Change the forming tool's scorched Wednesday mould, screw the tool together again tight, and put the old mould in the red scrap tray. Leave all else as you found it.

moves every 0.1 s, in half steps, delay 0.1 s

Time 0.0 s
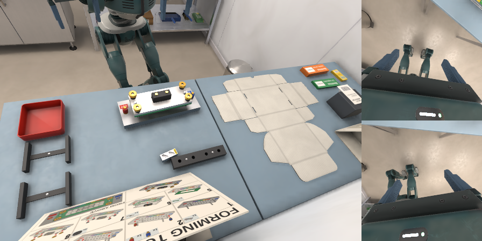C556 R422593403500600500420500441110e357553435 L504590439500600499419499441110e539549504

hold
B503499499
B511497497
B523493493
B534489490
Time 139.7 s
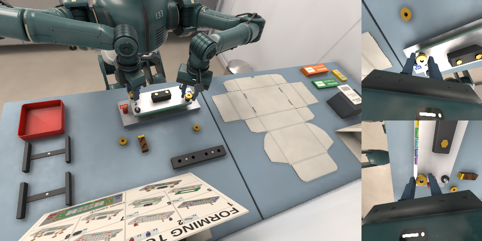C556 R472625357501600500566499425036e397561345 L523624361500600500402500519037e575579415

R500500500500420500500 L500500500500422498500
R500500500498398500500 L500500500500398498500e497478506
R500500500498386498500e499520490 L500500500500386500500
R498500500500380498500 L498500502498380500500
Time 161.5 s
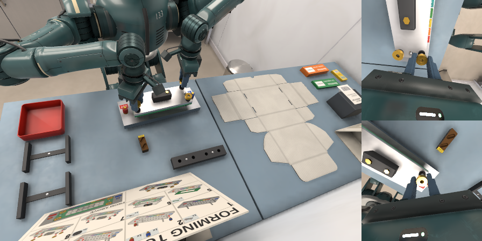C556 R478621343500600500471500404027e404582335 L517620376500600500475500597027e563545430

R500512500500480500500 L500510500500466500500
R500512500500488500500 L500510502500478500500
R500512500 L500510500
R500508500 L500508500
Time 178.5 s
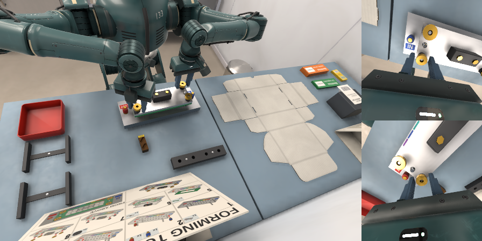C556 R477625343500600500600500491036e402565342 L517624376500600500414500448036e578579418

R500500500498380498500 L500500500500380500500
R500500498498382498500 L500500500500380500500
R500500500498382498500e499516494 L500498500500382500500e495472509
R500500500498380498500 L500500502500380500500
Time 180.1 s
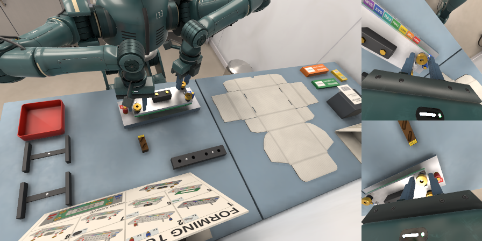C556 R478625343500600500405500468036e403581336 L517624376499600500558500582036e571555426

R500500500498382500500 L500500500500382500500
R500500500498396500500 L500500500500396500500
R500500500500416498479 L500500502500416500479
R500500500500454498500 L500500500500454500500
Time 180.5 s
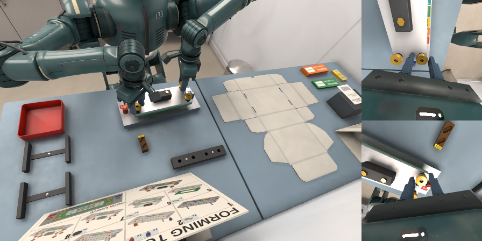C556 R478625343500600500461500408036e403584335 L517624376500600500477500597036e566548429

R500500500500498500500e500490502 L500500500500498500500
R500500500500544502500 L500500500500544500500
R500500500500580502500 L500500500500580500500
R500500500502604502500 L500500500500604500500e521528490
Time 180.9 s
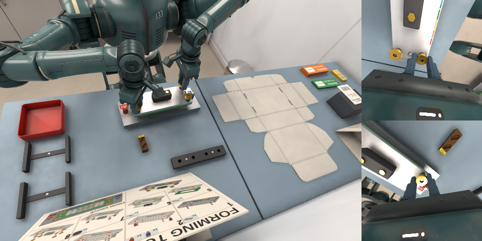C556 R478625343500600500467500406026e403584335 L517624376500600500471500596026e565547429

R500500500502616502500 L500500500502616500500
R500500500502618502500 L500500500502618500500
R500500500502620502500 L500500500502620500500
R500500500502620502500e496482504 L500500500502620502500e517532488
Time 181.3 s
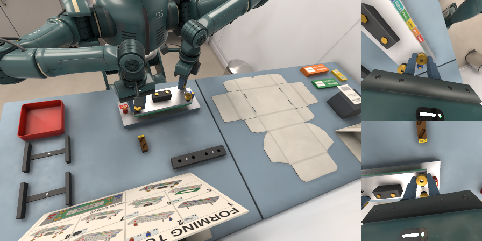C556 R478625343500600500409500459026e403581336 L517624376500600500550500587026e570554426

R500500500502620502500 L500500500502620500500
R500500500502618502500 L500500500500618500500
R500500500502618502500e499482506 L500500500500618500500
R500500500502620502500 L500500500502618500500
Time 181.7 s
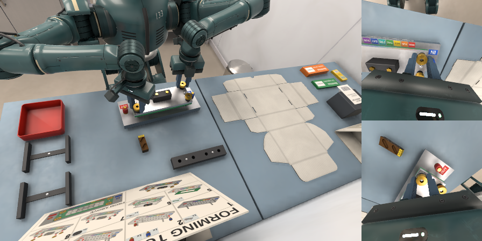C556 R478625343500600500411500545026e402578337 L517624376500600500599500516026e574561424

R500500500502622502500 L500500500502620500500e507524489
R500500500502620504500 L500500500500620500500
R500500500502618504500 L500500500500620500500
R500500500504620502500e501480508 L500500500500620500500
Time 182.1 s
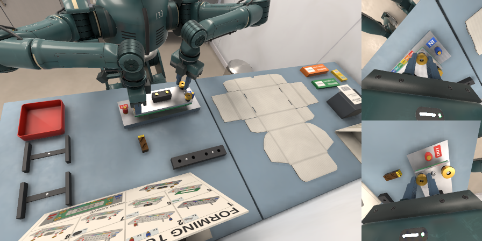C556 R478625343500600499479501598026e402574338 L517624376500600500575500434026e576567422

R500500500504618502500 L500500500500618500500e505522493
R500500500504620502500 L500500500502620500500
R500500500504620502500 L500500500502620500500
R500500500504620502500 L500500500502620500500e503522492
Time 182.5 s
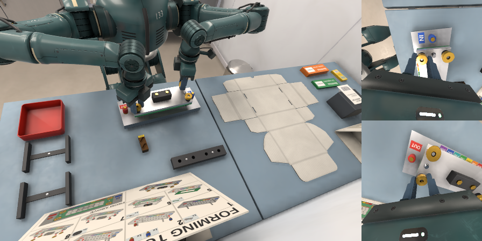C556 R477625343500600499562501578026e402570340 L517624376501600500496500400026e577573420

R500500500504620500500 L500500500502620500500
R500500500502620500500e499478510 L500500498502620500500
R500500500502620500500 L500500498502620500500
R502500500504620502500 L500500498502620500500e501518494
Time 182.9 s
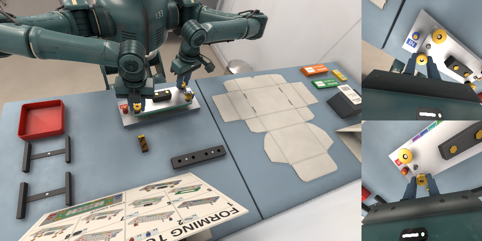C556 R477625343500600500600500501026e402566341 L517624376500600499420500440026e578578419

R502500500504616502500 L500500498502616500500
R502500500502604502500e504474514 L500500498500604500500
R502500500502586502500 L500500498500586500500
R502500500502550502500 L500500498500550500500
